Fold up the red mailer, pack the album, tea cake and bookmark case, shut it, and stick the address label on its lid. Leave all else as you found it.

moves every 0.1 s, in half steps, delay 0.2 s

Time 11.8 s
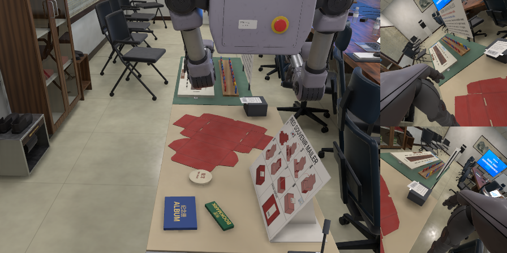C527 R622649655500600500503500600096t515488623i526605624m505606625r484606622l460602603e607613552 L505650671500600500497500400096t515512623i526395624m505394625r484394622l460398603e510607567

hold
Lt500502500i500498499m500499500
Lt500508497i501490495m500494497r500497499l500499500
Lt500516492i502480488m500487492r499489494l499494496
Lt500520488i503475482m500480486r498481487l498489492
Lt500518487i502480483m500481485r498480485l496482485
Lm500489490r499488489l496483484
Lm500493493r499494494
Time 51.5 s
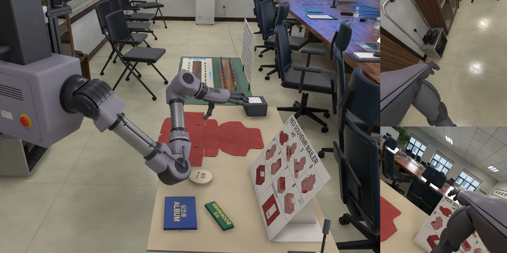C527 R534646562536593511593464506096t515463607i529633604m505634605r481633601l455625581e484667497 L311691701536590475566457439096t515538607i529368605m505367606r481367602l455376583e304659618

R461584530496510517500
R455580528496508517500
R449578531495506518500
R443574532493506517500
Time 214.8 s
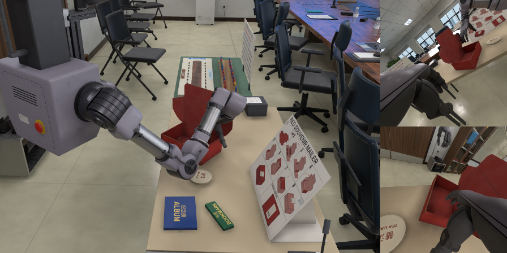C527 R524683575499600491445507583096t515471615i528622613m505623614r482623611l457616593e492670509 L406672640526597503405526484032t515477625i523430625m505430625r487429622l467429609e317674592

R501504472487534498500
R501506472487534498500
R500506474487536498500
R500506474489534498500
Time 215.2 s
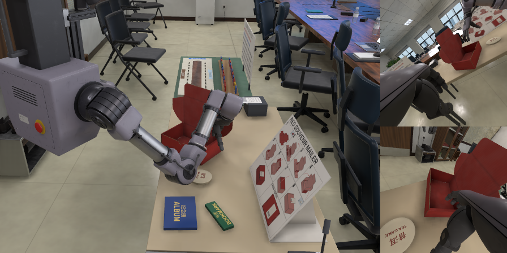C527 R524684569496598482466516593096t515471615i528622614m505623615r482622611l457616593e491672504 L406672640526597503405526484032t515477625i523430625m505430625r487429622l467429609e317674592

R501506472489534498500
R501506472489534498500
R501508472491534496500
R501508472492536495500
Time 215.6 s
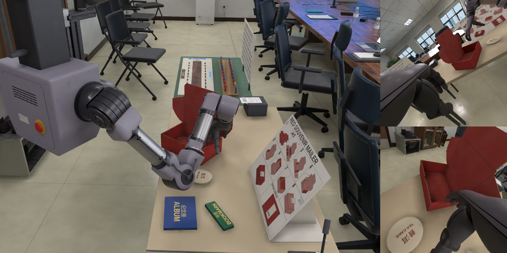C527 R524685563492597475491524597096t515471615i528622614m505623615r482622611l457616593e489675499 L406672640526597503405526484032t515477625i523430625m505430625r487429622l467429609e317674592

R501510472492536495500
R501510472492536495500
R499510473492534495500
R500510471494534494500
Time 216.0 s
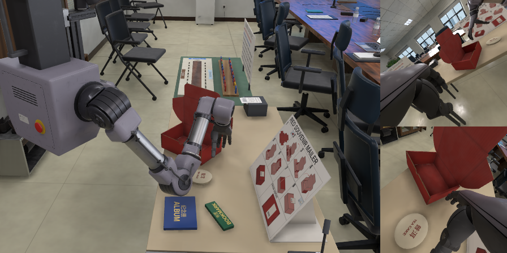C527 R524686557488595472517530594096t515471615i528622614m505623615r482622611l457616593e487677495 L406672640526597503405526484032t515477625i523430625m505430625r487429622l467429609e317674592

R501510472497534493500
R503512471498536492500
R501512472498536492500
R500514471501536491500
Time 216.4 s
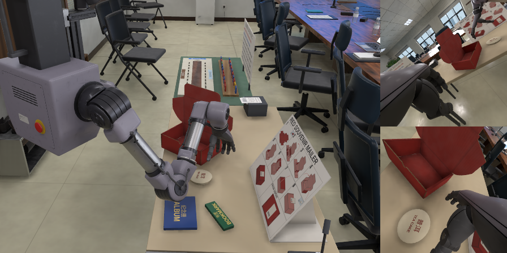C527 R524689551485595472541532585096t515471615i528622614m505622615r482622611l457616593e483679490 L406672640526597503405526484032t515477625i523430625m505430625r487429622l467429609e317674592

R500516471501536491500
R501514469502534489500
R501514472502534489500
R501516472505534489500
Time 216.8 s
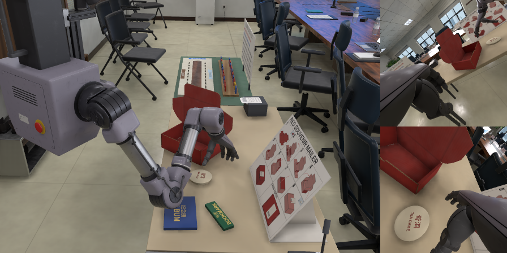C527 R524691545484596476564529571096t515471615i528622614m505622615r482622611l457616593e479682483 L406672640526597503405526484032t515477625i523430625m505430625r487429622l467429609e317674592

R500518471505534489500
R501516469506532487500
R500518471508532488500
R500518471509534487500
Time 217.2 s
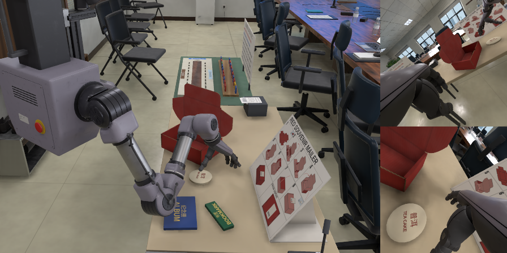C527 R525695540486598483582521554096t515471615i528622614m505622615r482622611l457616593e473684476 L406672640526597503405526484032t515477625i523430625m505430625r487429622l467429609e317674592

R500520471510532488500
R500526471512532486500
R500536471513532484500
R498532477510524488500
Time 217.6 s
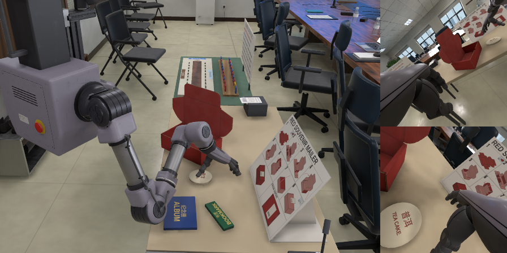C527 R525698534492599492594510534096t515471615i528622614m505622615r482622611l457616593e466685469 L406672640526597503405526484032t515477625i523430625m505430625r487429622l467429609e317674592

R499518487
hold
R503498502500500500500
hold
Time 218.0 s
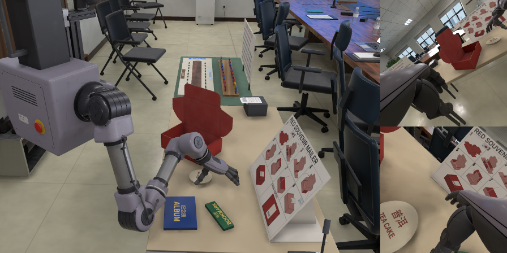C527 R525704530499600500598501518096t515471615i528622614m505622615r482622611l457616593e458686463 L406672640526597503405526484032t515477625i523430625m505430625r487429622l467429609e317674592

B497502499
B487507494
B474514488
R492504495 B461521482
